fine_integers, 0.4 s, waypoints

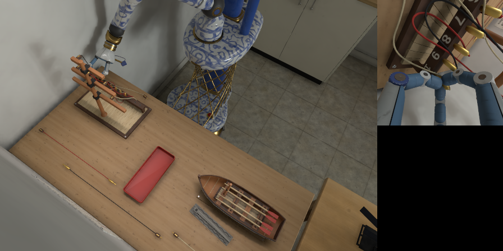R 571 -317 81, 81 7 -58, 58 6 81, 3, tips 0 -6 127, 10 6 132, -10 6 131. Base. Camera 1044 462 1152, -42 -22 -88, -55 83 6
57080,-31674,8145,15764,17363,8872,260,0,-562,12705,963,573,13151,-954,562,13144,0,0,0

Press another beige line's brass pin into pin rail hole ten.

57224,-31673,7597,15892,17576,8687,0,0,39,12357,-622,-406,11815,650,-420,11809,9,10,0
